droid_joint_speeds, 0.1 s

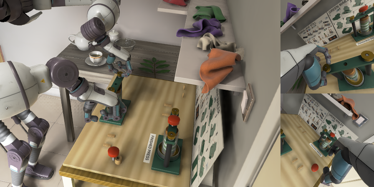R joints 104 70 -77 119 68 -60 32, 686 -277 230, 2 1 -100, 93 37 2, 29, tips 24 24 134, 25 92 135, 8 54 93. L joints 114 45 -95 130 48 -95 102, 620 104 187, 2 2 -100, -96 -29 -2, 4, tips 9 -40 134, 41 -74 135, 9 -56 87. Torso joints 454. Base. Camera 936 -907 841, -16 80 -58, 97 24 6

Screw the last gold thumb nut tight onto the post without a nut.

[0.00, 0.01, 0.00, 0.01, 0.00, 0.01, 0.00, 0.76, 0.000, 0.000, 0.000, 0.000, 0.000, 0.000, 0.000, 0.000, 0.000, 0.00, -0.01, 0.00, 0.01, 0.00, -0.01, 0.01, 0.92, 0.029, 0.026, 0.001, -0.009, -0.017, -0.009, 0.000, 0.000, 0.000, 0.000, 0.000, 0.000, 0.00]
